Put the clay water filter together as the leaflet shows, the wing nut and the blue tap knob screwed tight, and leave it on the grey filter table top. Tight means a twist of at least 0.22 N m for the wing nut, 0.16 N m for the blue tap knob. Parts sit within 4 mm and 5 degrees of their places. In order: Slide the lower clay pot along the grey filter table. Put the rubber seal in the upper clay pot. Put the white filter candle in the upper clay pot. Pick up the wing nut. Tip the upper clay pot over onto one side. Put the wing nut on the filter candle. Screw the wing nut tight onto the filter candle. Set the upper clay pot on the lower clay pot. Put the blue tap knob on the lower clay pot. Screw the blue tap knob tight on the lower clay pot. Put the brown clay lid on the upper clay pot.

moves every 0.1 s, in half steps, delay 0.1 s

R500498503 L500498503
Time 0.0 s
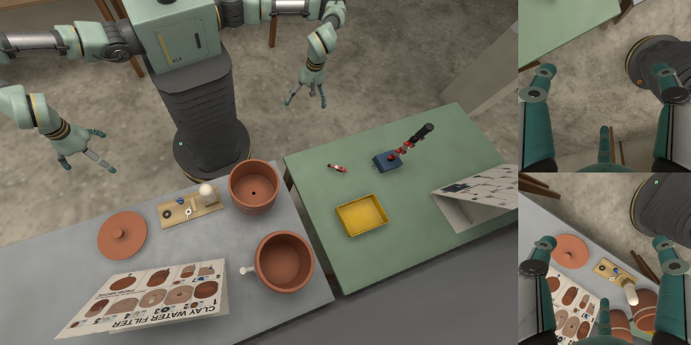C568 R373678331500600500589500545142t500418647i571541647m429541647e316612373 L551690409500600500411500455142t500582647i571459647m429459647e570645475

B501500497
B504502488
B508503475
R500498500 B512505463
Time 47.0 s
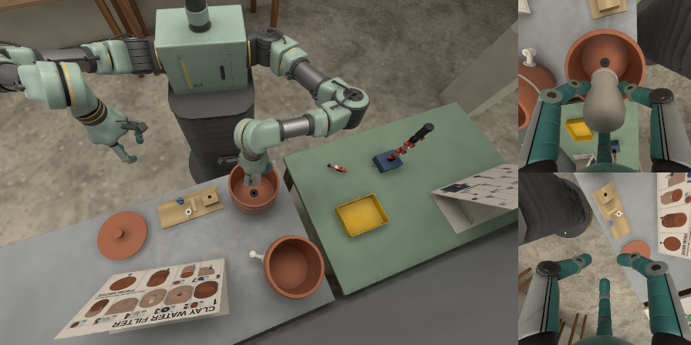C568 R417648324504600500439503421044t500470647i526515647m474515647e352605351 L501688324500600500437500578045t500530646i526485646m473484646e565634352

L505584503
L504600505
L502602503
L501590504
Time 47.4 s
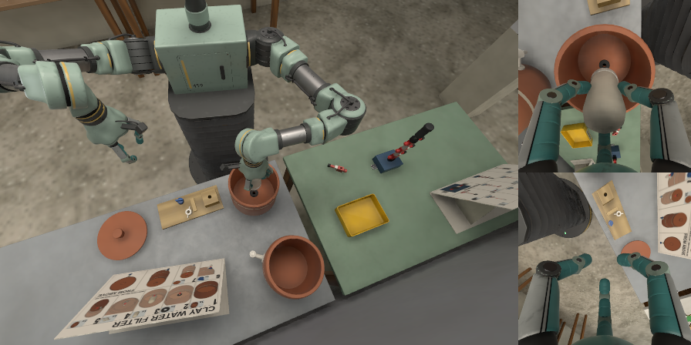C568 R417648324504600500439503421044t500470647i526515647m474515647e352605351 L502701324501600501437500578045t500530646i526485646m473484646e566642352

L501574504
L501556504e497548500
L501542502e497538500
L501524502
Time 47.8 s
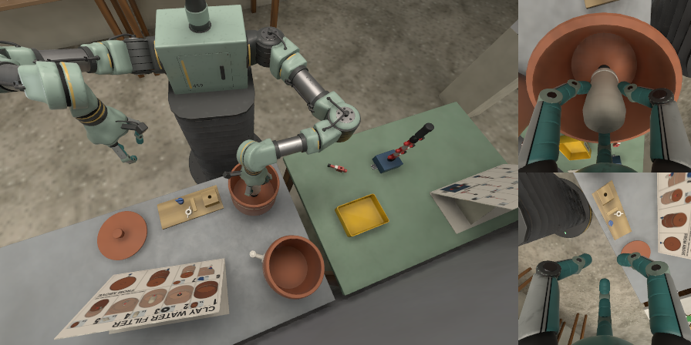C568 R417648324504600500439503421044t500470647i526515647m474515647e352604351 L502715324501600501437500578045t500530646i526485646m473484646e566651351

hold
hold
hold
hold
L500500503
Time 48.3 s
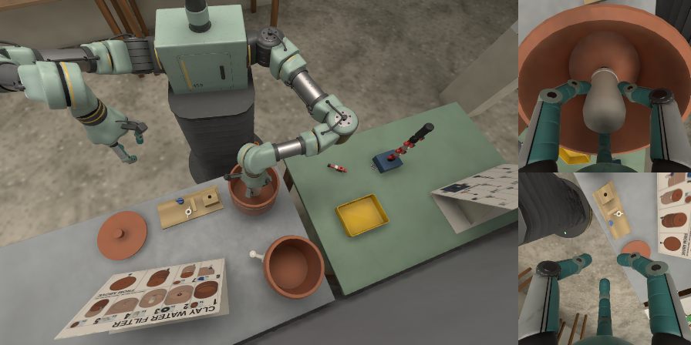C568 R417648324504600500439503421044t500470647i526515647m474515647e352604351 L502719324501600501437500578045t500530646i526485646m473484646e566654352

L500506503
L498508504
L497506502
L497502502
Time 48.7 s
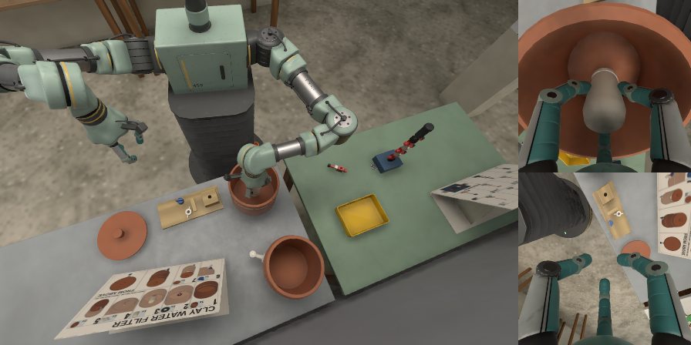C568 R417648324504600500439503421044t500470647i526515647m474515647e352604351 L502720324501600501437500578045t500530646i526485646m473484646e566655352

L498502501
L500506503
L501510502
L501512502
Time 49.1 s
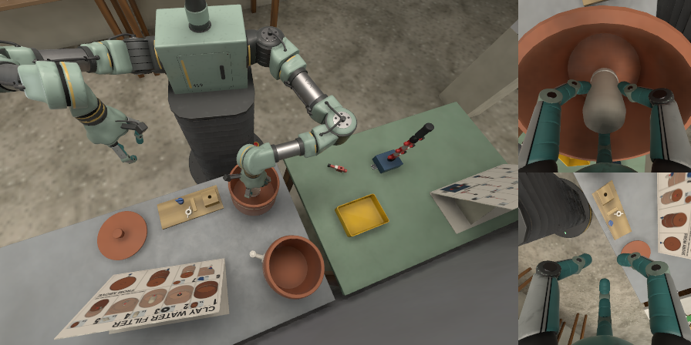C568 R417648324504600500439503421044t500470647i526515647m474515647e352604351 L501721324501600500437500578045t500530646i526485646m473484646e565655351

L501512502502500499500
hold
hold
L502510503
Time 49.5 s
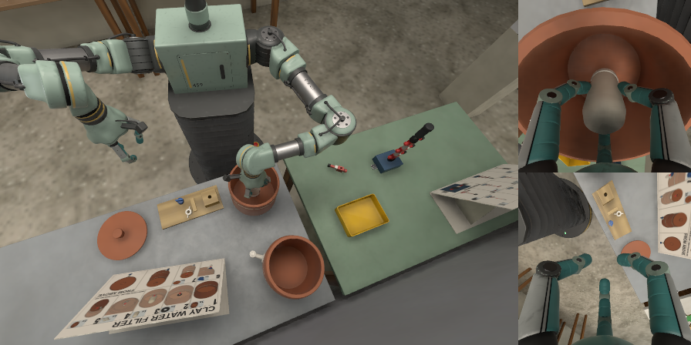C568 R417648324504600500439503421044t500470647i526515647m474515647e352605351 L501721324501600501437500578045t500530646i526485646m473484645e565655351

hold
L502506503
L500496503
L501490502
L503486500
L503484500
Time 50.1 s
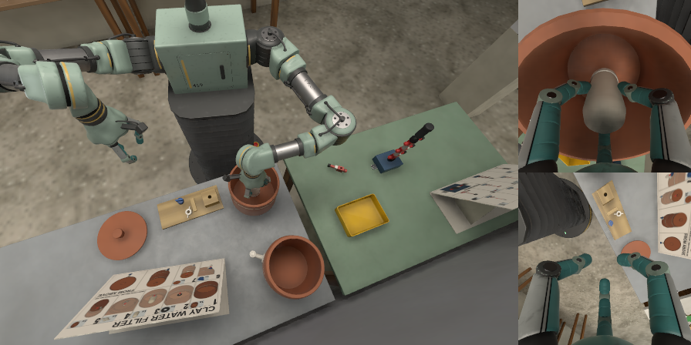C568 R417648324504600500439503421044t500470647i526515647m474515647e352605351 L501721324502600501437500578045t500530646i526485646m473484645e565655351

hold
hold
L502496503
hold
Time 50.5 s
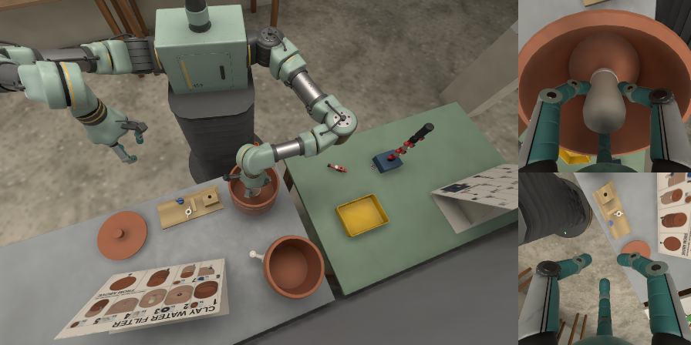C568 R417648324504600500439503421044t500470647i526515647m474515647e352604351 L501719324502600501437500578045t500530646i526485646m473484645e565654351

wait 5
L500498503
hold
hold
L500502503
L500506503
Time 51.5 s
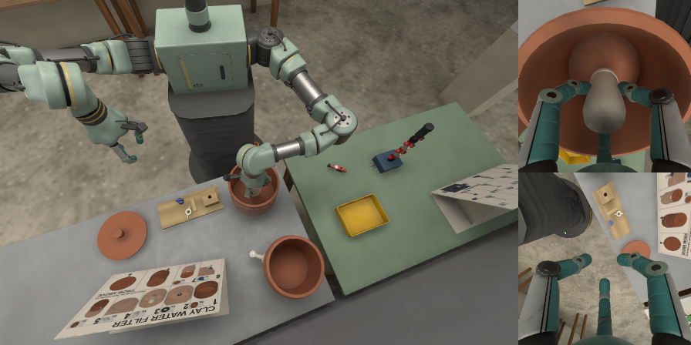C568 R417648324504600500439503421044t500470647i526515647m474515647e352604351 L501719324502600501437500578045t500530646i526485646m473484645e565654351

L500508503
L498510501
L498510501
L498512501
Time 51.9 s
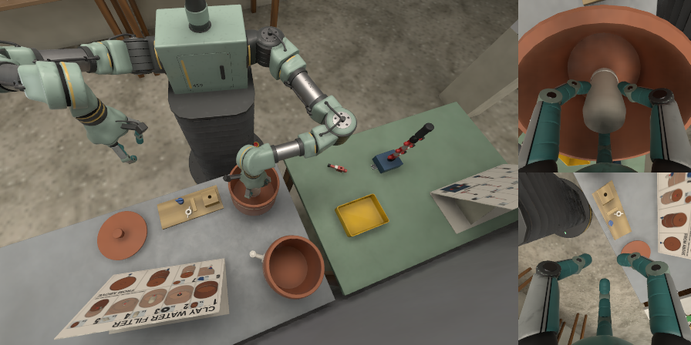C568 R417648324504600500439503421044t500470647i526515647m474515647e352604351 L501721324502600501437500578045t500530646i526485646m473484645e565655351

L500506503
hold
hold
hold
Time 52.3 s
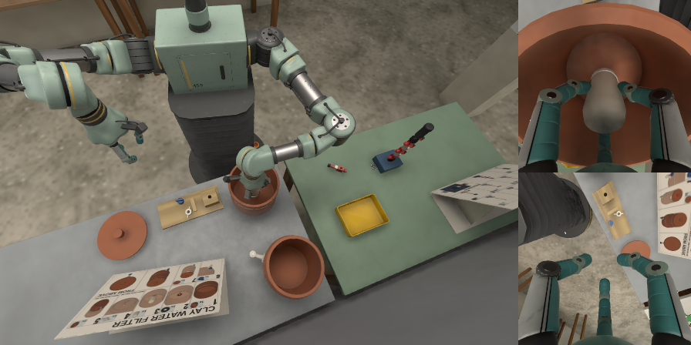C568 R417648324504600500439503421044t500470647i526515647m474515647e352604351 L501723324502600501437500578045t500530646i526485646m473484645e564656351

L500508503t500473488i468520480m532520481
L500520503t500468484i462523474m537523475
L501526502t500467483i461523472m538524473
L503522500
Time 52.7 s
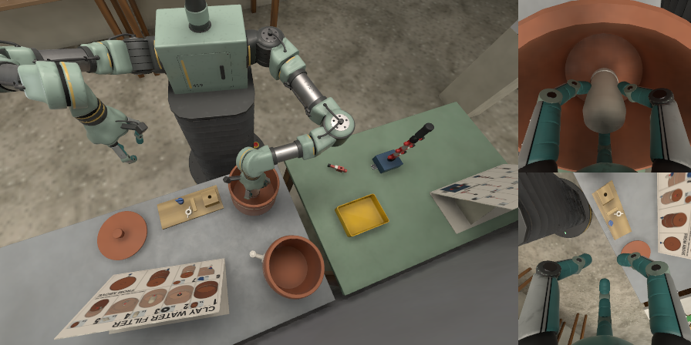C568 R417648324504600500439503421044t500470647i526515647m474515647e352604351 L501725324502600501437500578045t500530646i526485646m473484645e564657351

L513510490
L522504480
L534498466
L543496454
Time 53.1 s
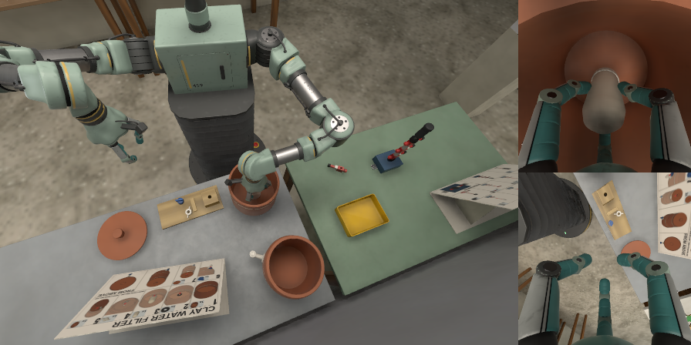C568 R417648324504600500439503421044t500470647i526515647m474515647e352604351 L503728323501600502437499578044t500530646i526485646m473485645e565659351

L549496449
L550496448
L552496446
L550496448
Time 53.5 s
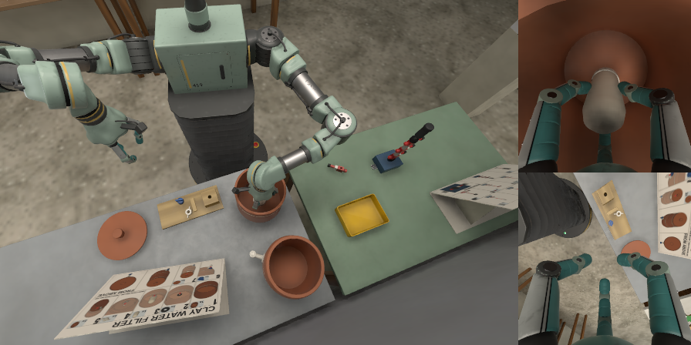C568 R417648324504600500439503421044t500470647i526515647m474515647e352605351 L509728315500600503437498578044t500530646i526485646m473485645e567658353

L549496449i461523472m539522473
L544496455
L527494473
L511496491t500474489i469519481m531518482
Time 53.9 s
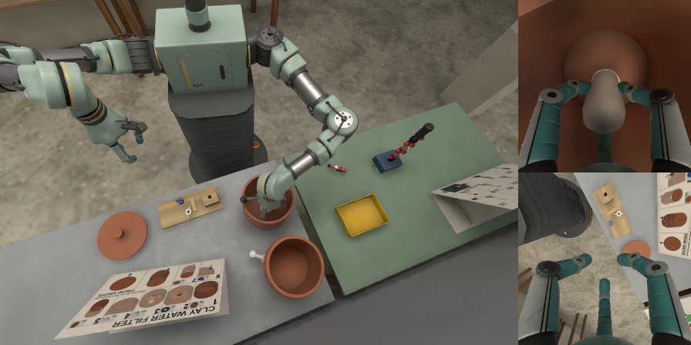C568 R417648324504600500439503421044t500470647i526515647m474515647e352604351 L516728308500600503437498578044t500530646i526485646m473485645e567657353

L500496503t500491497i488507496m512507496
Lt500501500i501500500m499500500
Lt500502500i502499500m498499500
Lt500503500i502499500m497499500
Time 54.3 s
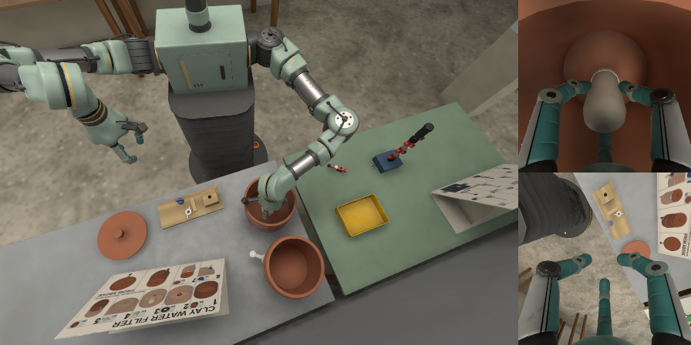C568 R417648324504600500439503421044t500470647i526515647m474515647e352604351 L517728307501600501437500578048t500532646i528484646m472484646e568656353

Lt500504500i503498500m497499500
Lt500507500i506497500m494497500
Lt500505500i505497500m496497500
hold
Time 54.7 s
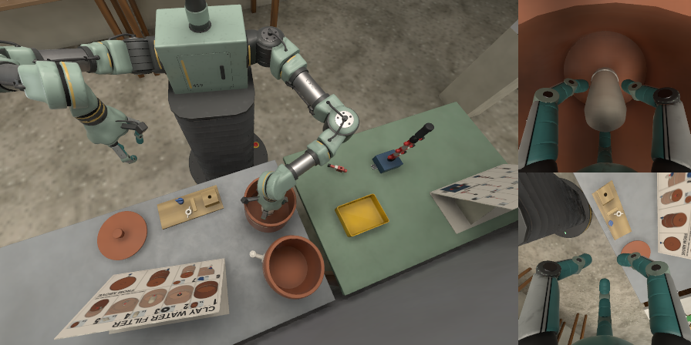C568 R417648324504600500439503421044t500470647i526515647m474515647e352604351 L517728307502600501437500578058t500538646i532482646m467482646e568656353

Li502499500
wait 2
L500478503
L500454503
L501418502e502462499
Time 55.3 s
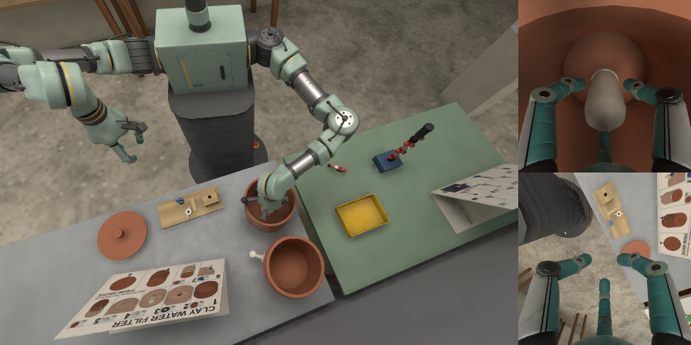C568 R417648324504600500439503421044t500470647i526515647m474515647e352604351 L517726307502600501437500578063t500539646i534480646m466480646e568656353

R500496503t500499500i501501500m499501500e503500498 L501392502t500497500i497502500m503502500e503444500
R501492502500502500500 L500378503t500490500i491505500m509505500
R502494499501508502500 L500382503t500492499i489506498m510506498
R513518487501526502500 L500416503t500499500i498501500m501501500
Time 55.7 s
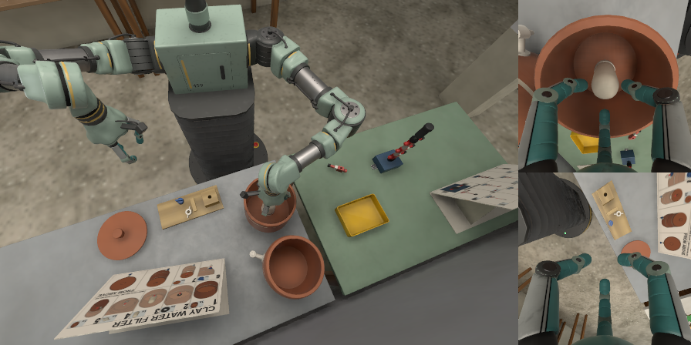C568 R417647324504600500439503421046t500469647i527515647m473516647e352604351 L517709307501600501437500578052t500534646i530483646m470483646e569647354

R525552473501544502500 L498454501t500499500i498501500m501501500
R533590464501552502500 Lt500487496i485508494m515508495
R536614462501550502500 L500496500t500498501i498501501m501501501
R533626464500546503500 Lt500496500i494503499m506503499
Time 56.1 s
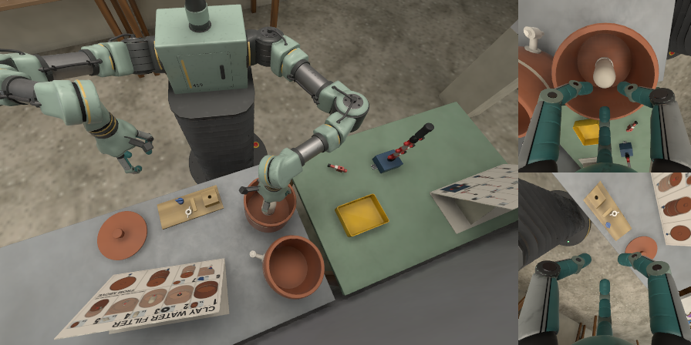C568 R421657319503600500422503437046t500469647i527515647m473516647e355607347 L517701307501600501437500578034t500526644i521488644m479488644e568641354

R531630468500542503500 Lt500504502i506496503m494497503
R531630471501540502500
R531630471500536500500 Lt500502501
R528632471500536500500
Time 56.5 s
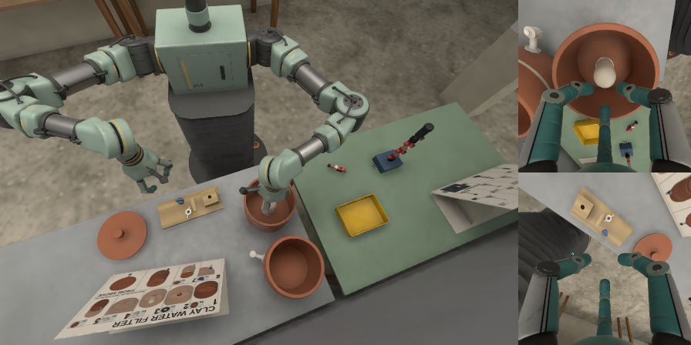C568 R426679313502600501409502458046t500469647i527515647m473516647e359619338 L517701307502600501437500578040t500528646i524486646m476486646e568640354

R528632471498534501500
R527634473498534501500
R526632475498534501500 L500498503
R524634476498532501500
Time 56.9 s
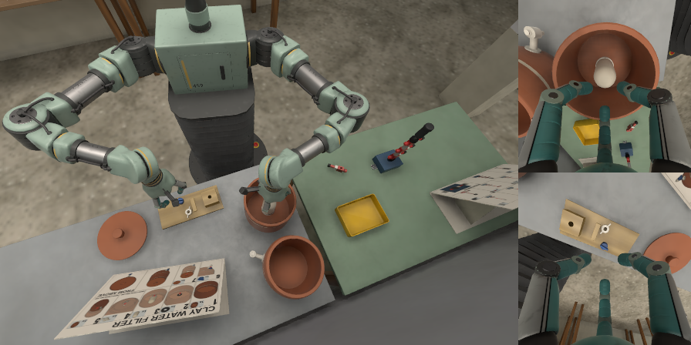C568 R431702308501600501403501478046t500469647i527515647m473516647e364633331 L517701307502600501437500578042t500529647i524485646m475486646e568640354

R521632478498532501500
R520632480498530501500
R516626485500528500500
R511602489499522498500
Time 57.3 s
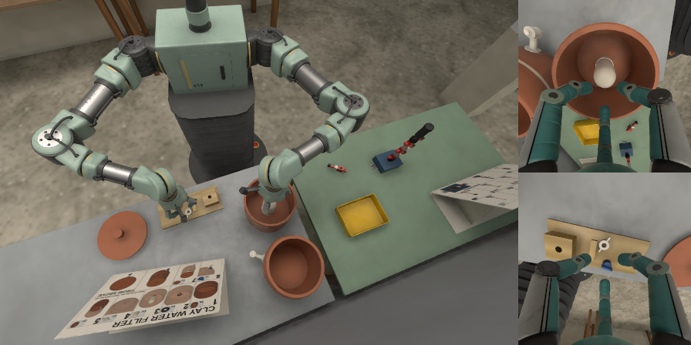C568 R435725304500600501400500496046t500469647i527515647m473516647e369647327 L517701307502600501437500578042t500529647i524485646m475486646e568640354

R506574495499516498500
R503540498497508500500
hold
hold
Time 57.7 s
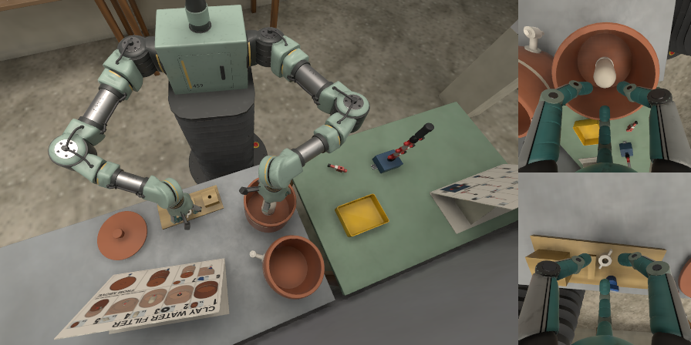C568 R436737302500600500400500505046t500469647i527515647m473516647e372658326 L517701307502600501437500578042t500529647i524485646m475486646e568640354

R500498503
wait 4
R497496502
R496496501
hold
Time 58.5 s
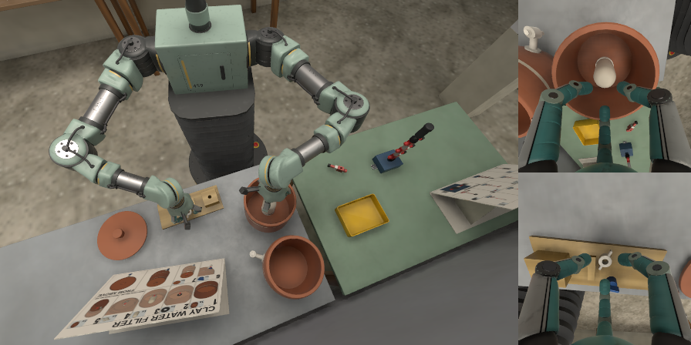C568 R436738302500600500400500505046t500469647i527515647m473516647e373658326 L517701307501600501437500578042t500529647i524485646m475486646e568640354

hold
hold
R497510502
R495522504
R495534504
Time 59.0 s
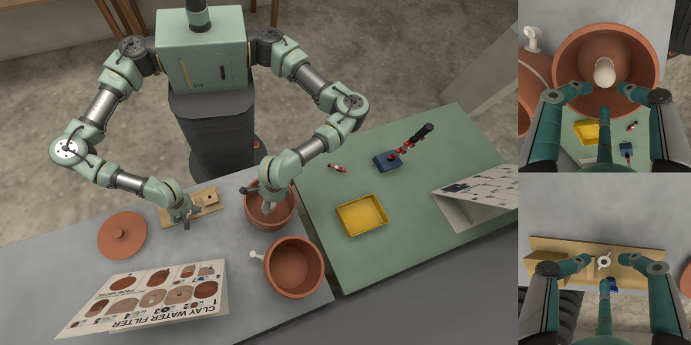C568 R435738302500600500400500505046t500469647i527515647m473516647e372658326 L517701307501600501437500578042t500529647i524485646m475486646e568640354

R497534502
R498530501
R500524503t500504500i496498500m504497500
R500514500t500505500i495497500m505497500
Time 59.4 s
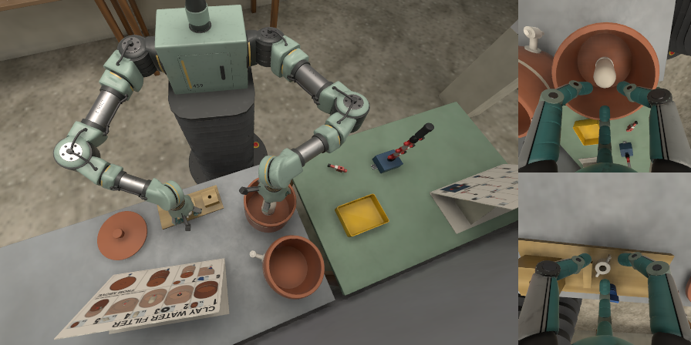C568 R435744302500600500400500505046t500469647i527515647m473516647e372662326 L517701307502600501437500578042t500529647i524485646m475486646e568640354

R499506498t500505500
R498500497t500505500i495497500m505497500
R498498497t500505500i495497500m505497500
Rt500505500i495497500m505497500
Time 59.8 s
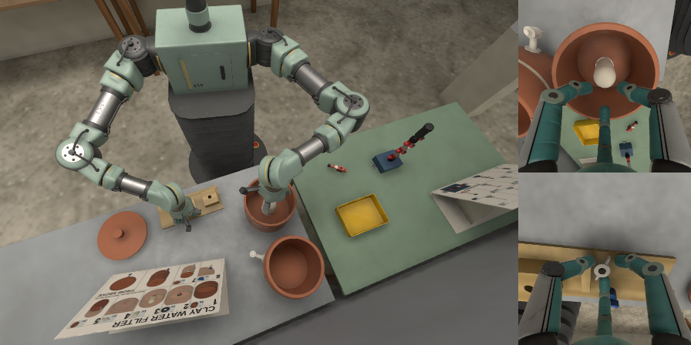C568 R435746302500600500400500505033t500475647i521512647m479512647e373663326 L517701307501600501437500578042t500529647i524485646m475486646e568640354

Rt500505500i495497500m505497500
Rt500505500i495497500m505497500
Rt500501500i495497500m503498500
Rt500499500i495497500m501499499
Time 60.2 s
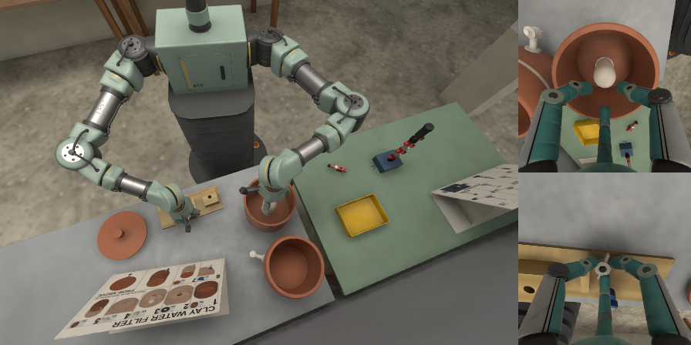C568 R435746301500600500400500505023t500480647i516509647m483511648e373663326 L517701307501600501437500578042t500529647i524485646m475486646e568640354

Ri495497500
Rt500507497i494497496m508495496
Rt500513495i490494493m515492493
Ri490494493m515492493
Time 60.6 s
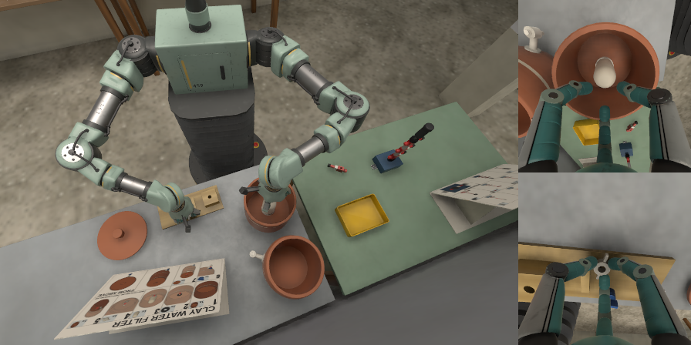C568 R435746301500600500400500505020t500480647i513507647m483510647e373663326 L517701307501600501437500578042t500529647i524485646m475486646e568640354

hold
R500492503i489495494m513490493
R500482503
R500466503
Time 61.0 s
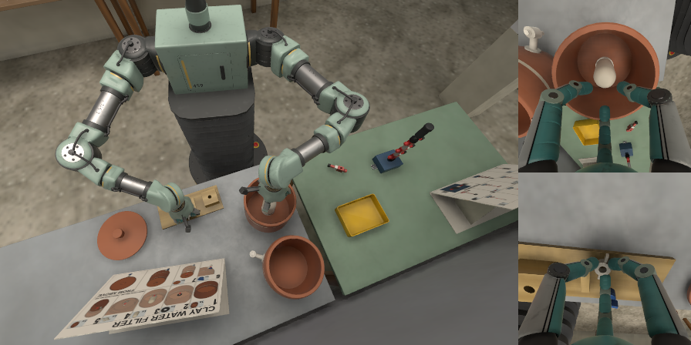C568 R435745301500600500400500505019t500481646i513507646m484510647e373663326 L517701307501600501437500578042t500529647i524485646m475486646e568640354

R501450502
R498432501500504497500 L497492502498498504500
R498420501504512492500 L492484499496496508500
R497404502508526484500 L475470491494494518500
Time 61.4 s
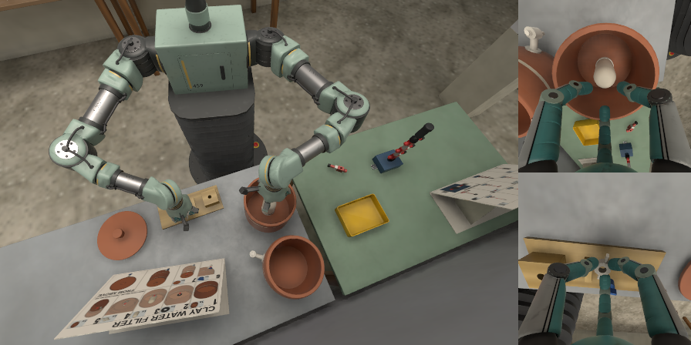C568 R435737301501600500400501506019t500481646i513507646m484510647e372659326 L516701307500600501437500577042t500529647i524485646m475486646e568640354

R494386505513544472500 L451456483492490529500
R491374505520560461500 L425442475492486542500
R487368505527570456500m514490493 L405436470491482550500
R487370505535574454500t500512495i487494493m515489492 L397434472491482553500
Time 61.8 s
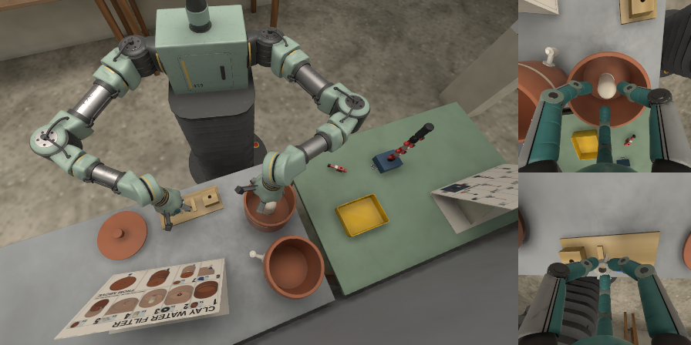C568 R434719302518598505407516532019t500481647i513507646m484510647e363653330 L507694304483599496433491573042t500529647i524485646m475486646e569642354

R488374507543574454500t500513494i486493492m517488490 L395436476490482556500
R491380507548574455500t500514494i485492492m518487490 L398438483493482559500
R495388509554572455500 L404442491494482561500
R497394510561568457500 L414446501495482562500
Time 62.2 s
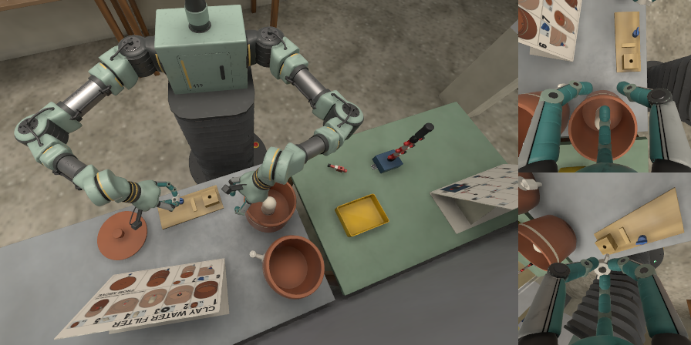C568 R433698303547587513435524572019t500481646i512507646m484510647e351652337 L489683299454588488431472567042t500529647i525485646m475486646e567648352

R499398511566564458500 L421448509495484562500e498588507
R501406512572558459500 L431452516497484564500e497598512
R504412512578554460500 L439456525498486562500
R508422514582548461500 L449462532501488563500
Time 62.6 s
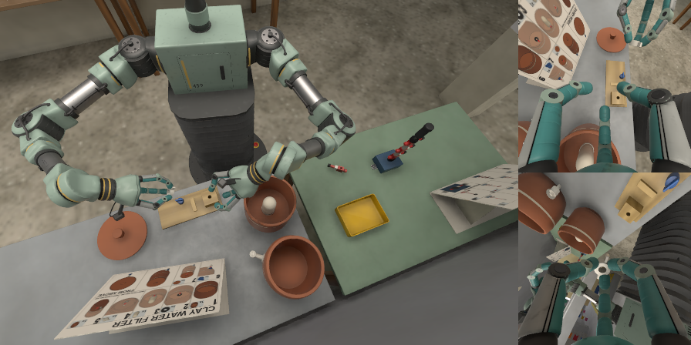C568 R433680305573565520471502596019t500481647i512507646m484510647e344655343 L475674300427566481439450561042t500529647i525485646m475486646e566661353

R512430516584544462500 L458468541501490563500
R521444517588536464500 L467476549501490563500
R529458518591530464500 L475484555502492564500
R542482521591522467500 L480498556503494562500
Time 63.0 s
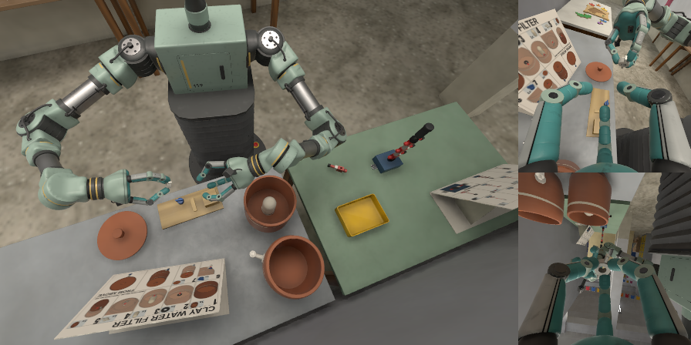C568 R436669307590536525491458591019t500481647i512507646m484510647e341660347 L467668306410537476456430557042t500529647i525485646m475486646e567679358

R554510524587516468500e514566505 L484516554503496559500
R559530523573510473500 L486526544503498549500
R553540519552506479500t499512494i488495493m516489491 L488530530503498536500
R537530514531502488500t499511495i490496495m514490492 L491522515500500523500
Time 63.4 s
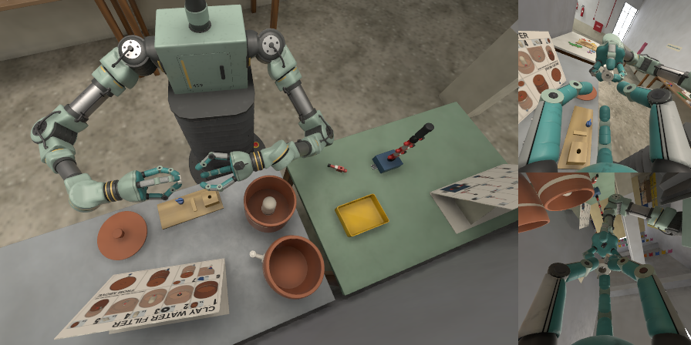C568 R445669310596506527488423562019t500481647i512507646m484510647e342670348 L464670314404507474480419555042t500529647i525485646m475486646e564700370

R519518508t499510496m513490493
hold
R502500503m514490492 L500498503500500500500
hold
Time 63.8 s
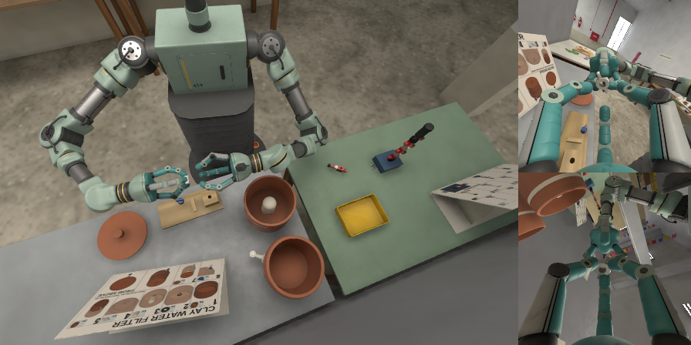C568 R448673311596500526485417554019t500481647i512507646m483510647e344676348 L463672315403500474485418555042t500529647i525485646m475486646e561707375

hold
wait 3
Rt499511495i491495495
R502496503
hold
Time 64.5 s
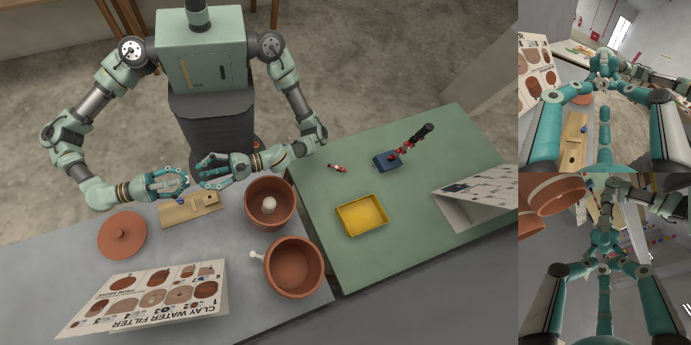C568 R448673311596500526485418555019t500481647i512507646m483510647e344676348 L463672315403500474485417554042t500529647i525485646m475486646e561707375

hold
hold
B500500501
B502501509
B504503524
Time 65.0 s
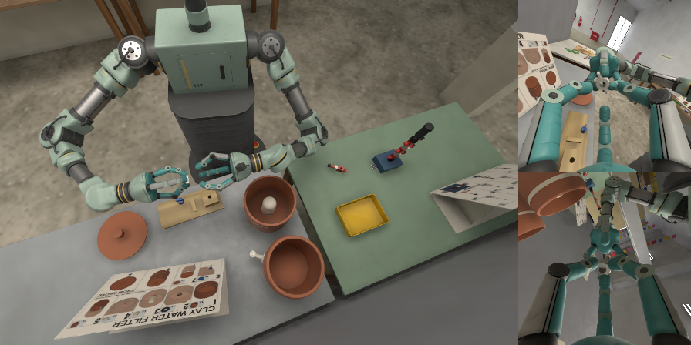C568 R448673311596500526485418555019t500481647i513507646m484510647e344676348 L463672315403500474485417554042t500529647i525485646m475486646e561707375

Rt499511495i491496496 B507505542
B510506557
B512507567
B512508572
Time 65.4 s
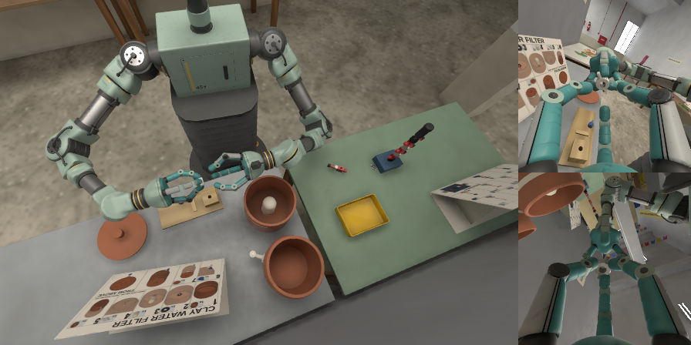C568 R462672309593500536479418553019t500481647i513507646m484510647e355676334 L476672314407500464479417553042t500529647i525485646m475486646e568707384

Rt499511495m515489491 B512508571
B511507565
Rt499511495i490495495 L499496506 B509506554
B507504540
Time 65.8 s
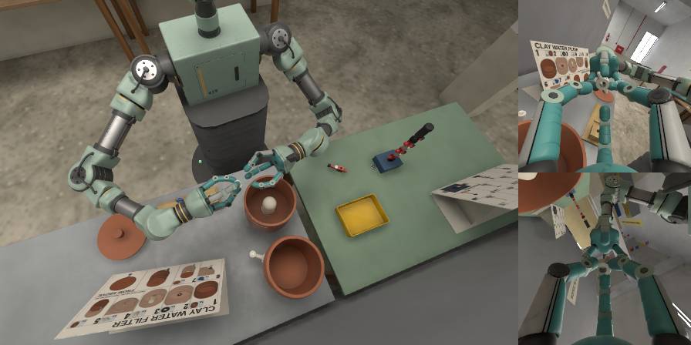C568 R490673308584500554470418548019t500481647i513507646m484510647e379676312 L502672316415500447470417547042t500529647i525485646m475486646e579707402

Rt499512494i489495494m515488491 B504502522
Rt499512494m516488491
Rt499512494i488494494
Rt499512494
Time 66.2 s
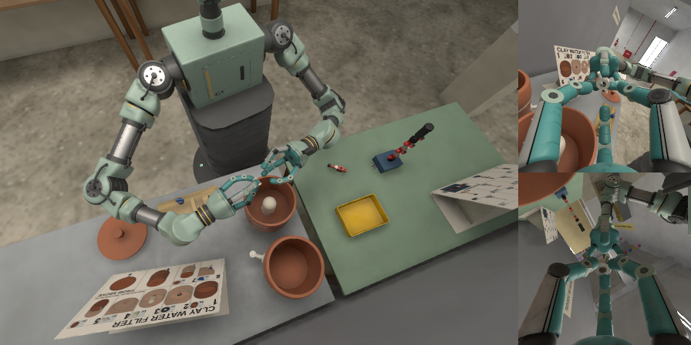C568 R501673309580500560466418545019t500481646i513507646m484510647e390676305 L513672318420500440466417545042t500529647i525485646m475486646e582707410

Rt499513495
hold
hold
hold
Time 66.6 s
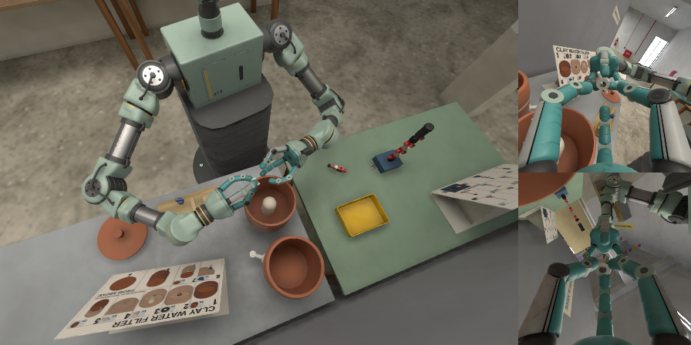C568 R500673309580500560466418545019t500482647i513507646m484510647e390676305 L512672318420500440466417545042t500529647i525485646m475486646e582707409

hold
L501496504
R501496502
R501496502500502500500
hold
